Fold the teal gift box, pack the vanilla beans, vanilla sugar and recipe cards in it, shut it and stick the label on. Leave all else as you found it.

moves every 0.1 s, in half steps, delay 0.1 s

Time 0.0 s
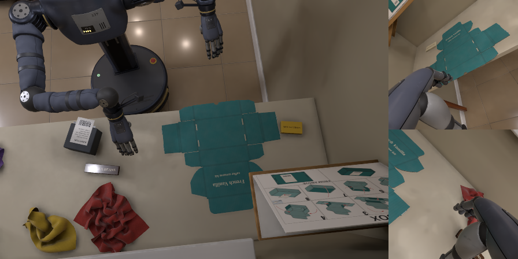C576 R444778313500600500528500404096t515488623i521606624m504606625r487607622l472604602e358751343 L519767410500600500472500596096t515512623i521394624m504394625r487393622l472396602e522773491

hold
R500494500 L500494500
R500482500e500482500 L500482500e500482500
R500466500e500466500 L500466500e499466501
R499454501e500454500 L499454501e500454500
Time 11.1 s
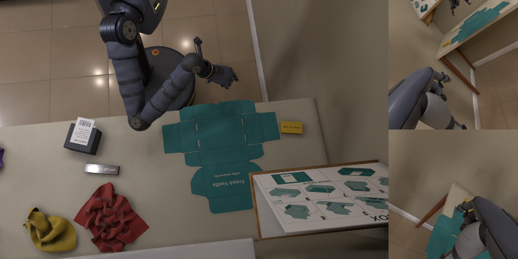C576 R543771368509600500600491503072t515488623i516605624m506544574r490540566l479539560e461770327 L540786511510597476465526590072t515512623i516394624m506456574r490460566l479461559e461782552

B571500500
B569500500
B565500500
B561500500
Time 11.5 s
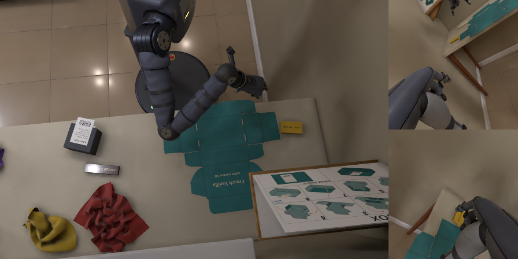C576 R571771359509600500600491503072t515488623i516605624m506544574r490540566l479539560e489770318 L569786502510597476465526590072t515512623i516394624m506456574r490460566l479461559e489782543

B556500500
B551500500
B545500500
B538500500
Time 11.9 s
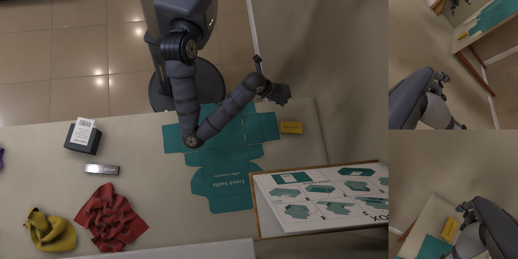C576 R592771352509600500600491503072t515488623i516605624m506544574r490540566l479539560e510770311 L590786495510597476465526590072t515512623i516394624m506456574r490460566l479461559e510782535

B531500500
B524500500
B516500500
B508500500
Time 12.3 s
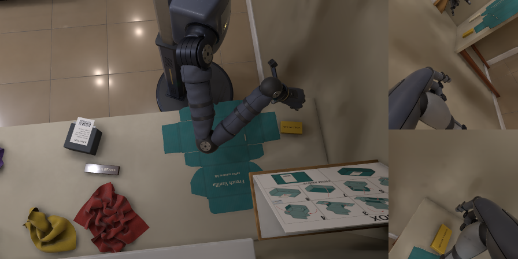C576 R602771348509600500600491503072t515488623i516605624m506544574r490540566l479539560e520770307 L600786491510597476465526590072t515512623i516394624m506456574r490460566l479461559e521782532

B502500497
B498500491
B497500482
B496500472
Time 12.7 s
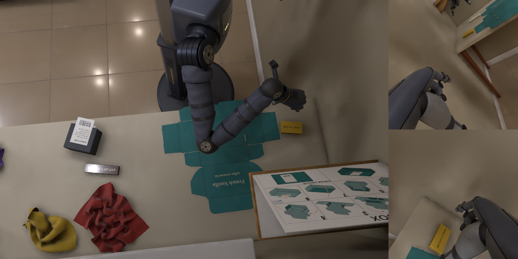C576 R600771346509600500600491500072t515488623i516605624m506544574r490540566l479539560e517770307 L601786489509596475467526591072t515512623i516394624m506456574r490460566l479461559e523782532

R500502497 L503500497 B494500464
R497500497 B493500456
B492500449
B491500441
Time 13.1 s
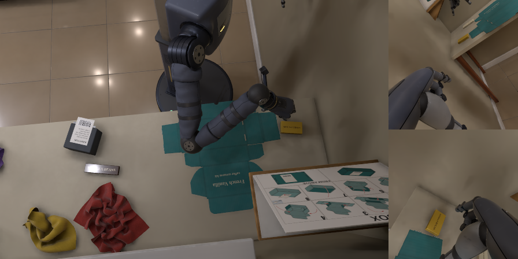C576 R586771336509600499599491488072t515488623i516605624m506544574r490540566l479539560e499770308 L605786478506597475478526594072t515512623i516394624m506456574r490460566l479461559e533782530

B490500435
B489500430
R499500499 L499500499 B488500426
B487500421
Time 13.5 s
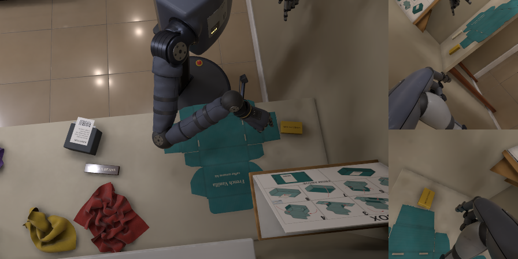C576 R561771325508600497594491468072t515488623i516605624m506544574r490540566l479539560e469770314 L608786460501597474498526597072t515512623i516394624m506456574r490460566l479461559e548782525

B487501417
B487501415
R500500500500502500500 B487501415
B487501416
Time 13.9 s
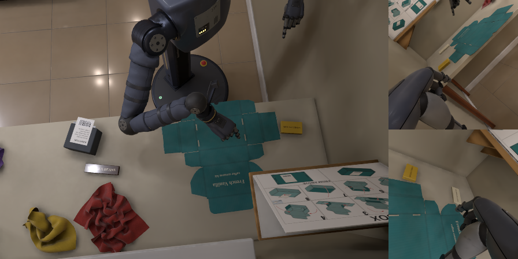C576 R528771318507600495584491446072t515488623i516605624m506544574r490540566l479539560e437770330 L607786437494597474521526594072t515512623i516394624m506456574r490460566l479461559e565782515

B487501416
B487501418
B487501421
B488501425
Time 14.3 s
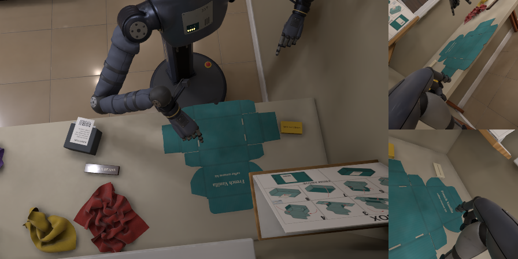C576 R495771319506600493568491427072t515488623i516605624m506544574r490540566l479539560e410770353 L600786416488597477543526586072t515512623i516394624m506456574r490460566l479461559e578782502

B489501430
B490501436
B491500443
B492500451
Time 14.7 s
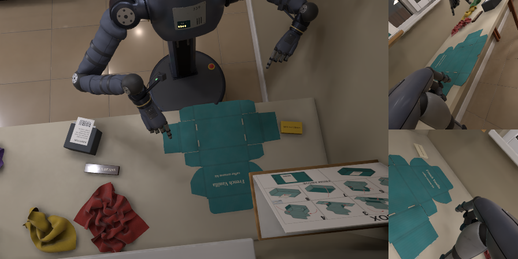C576 R469771326505600492553491415072t515488623i516605624m506544574r490540566l479539560e392770375 L591786400484597479559526576072t515512623i516394624m506456574r490460566l479461559e586782489

R503500500 B493500458
L501500501 B495500466
B496500474
R501500499500498500500 B497500484
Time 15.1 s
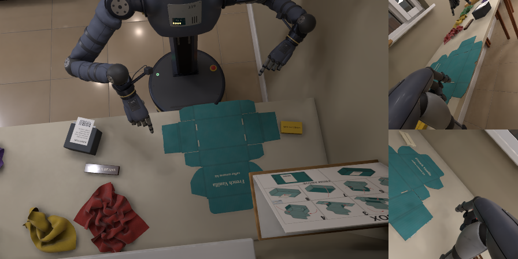C576 R456771331504600492543491410072t515488623i516605624m506544574r490540566l479539560e385770388 L586786393482597481567526570072t515512623i516394624m506456574r490460566l479461559e590782482

R503500500 L501500501 B499500493
hold
R501500499
hold
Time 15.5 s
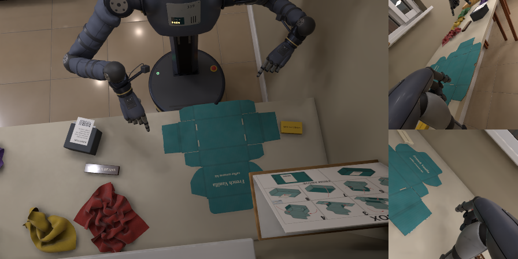C576 R455771332504600492543491410072t515488623i516605624m506544574r490540566l479539560e384770390 L585786392482597481568526569072t515512623i516394624m506456574r490460566l479461559e590782481

hold
hold
R512512490500494500500t500506502i500494502 L498508476501502499500t500494502i500506502
R526526478500486500500t500512501i500489501 L498518449503504497500t500488501i500511501
